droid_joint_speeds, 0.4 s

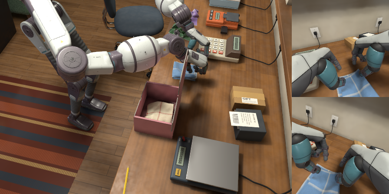R joints 78 32 -71 88 41 -51 53, 816 -6 808, -2 25 -97, 98 19 3, 18, tips 21 31 153, 23 85 155, 9 54 93. L joints 62 35 -53 98 26 -57 72, 796 75 809, 11 -41 -91, -98 -19 -3, 18, tips 22 -31 153, 23 -85 155, 9 -54 93. Torso joints 477. Base. Camera 1005 -1024 1743, -28 60 -75, 91 42 0

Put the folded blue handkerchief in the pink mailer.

[0.02, 0.01, -0.01, 0.09, -0.05, -0.14, 0.06, 0.78, 0.000, -0.008, 0.000, -0.001, 0.010, 0.000, 0.000, 0.000, 0.000, 0.14, 0.22, -0.08, 0.12, 0.35, 0.08, -0.37, 0.78, 0.000, 0.006, 0.000, -0.001, -0.010, 0.000, 0.000, 0.000, 0.000, -0.002, 0.000, 0.000, 0.000]
